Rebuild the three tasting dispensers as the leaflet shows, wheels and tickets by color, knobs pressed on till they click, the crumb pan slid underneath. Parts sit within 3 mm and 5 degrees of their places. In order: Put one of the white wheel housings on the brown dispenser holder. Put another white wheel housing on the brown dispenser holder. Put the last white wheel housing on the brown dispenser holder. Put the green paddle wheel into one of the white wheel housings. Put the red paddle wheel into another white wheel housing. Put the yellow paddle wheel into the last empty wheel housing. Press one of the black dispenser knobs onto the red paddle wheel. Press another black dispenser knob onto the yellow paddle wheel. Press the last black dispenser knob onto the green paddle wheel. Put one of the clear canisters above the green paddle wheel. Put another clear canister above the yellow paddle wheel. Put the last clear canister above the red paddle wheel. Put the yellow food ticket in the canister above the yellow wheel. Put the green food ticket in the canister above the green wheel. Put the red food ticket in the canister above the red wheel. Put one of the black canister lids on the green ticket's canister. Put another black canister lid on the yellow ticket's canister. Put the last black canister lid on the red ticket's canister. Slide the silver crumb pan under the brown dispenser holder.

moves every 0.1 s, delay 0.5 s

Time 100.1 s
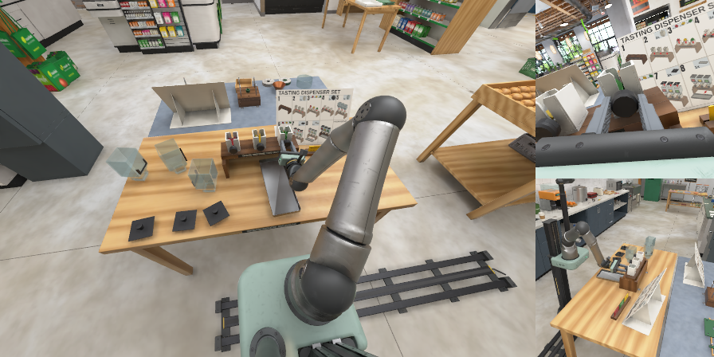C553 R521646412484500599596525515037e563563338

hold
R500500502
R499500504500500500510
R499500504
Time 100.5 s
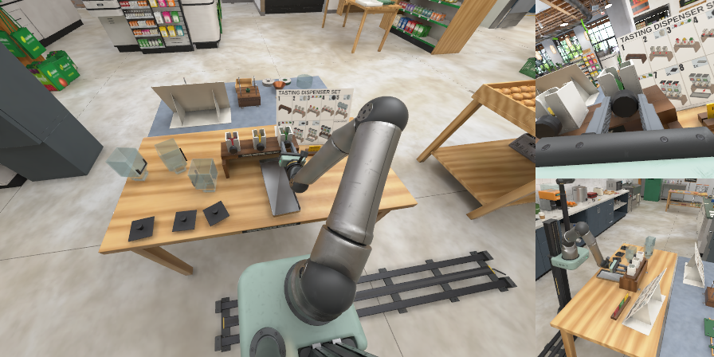C553 R522646411484500599596525515037e564564338

hold
hold
hold
hold
R502500488
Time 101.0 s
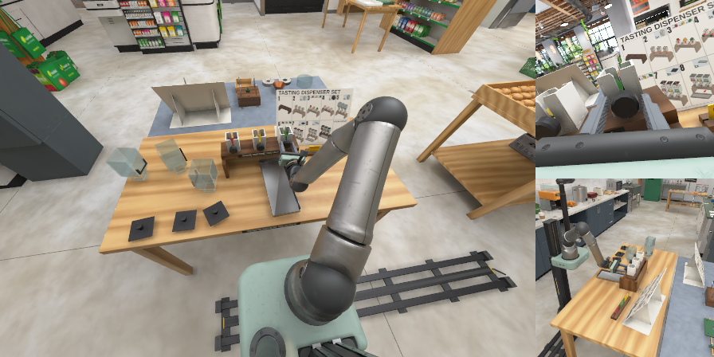C553 R521647412484500599596525515047e564564338

R503500476499500500500
R496500473494498501500
R486499475489495502500
R476497479486493503500
R469496483484493503512
R464496486483493503500
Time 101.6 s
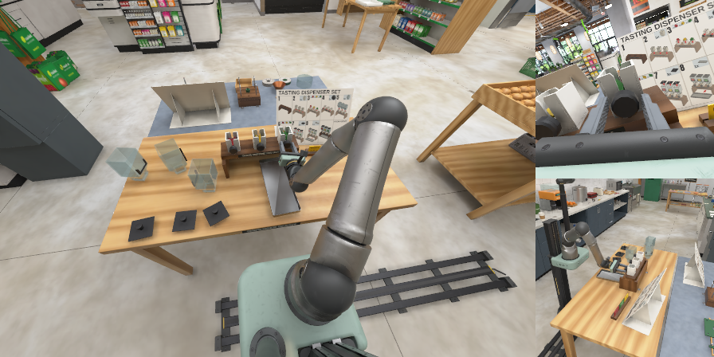C553 R522647410484500599596525515047e564564338

R463495486483493503524
R462495488483493502500
R461495489483493501536e483477476
R460494490483493501500
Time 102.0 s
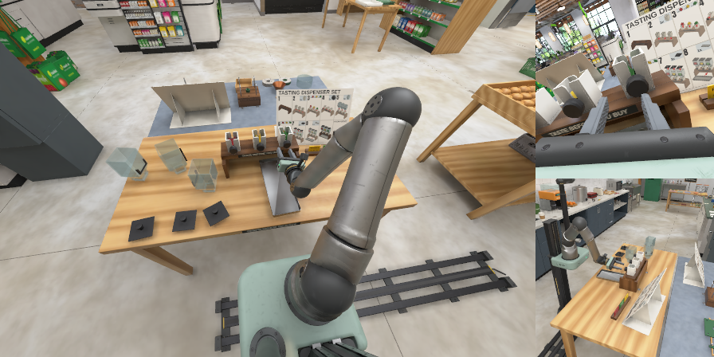C553 R516646399478513597594530517047e562554331

R460494489483494500526
R459495490483494499500
R459495490482495497512
R461495490482496496500
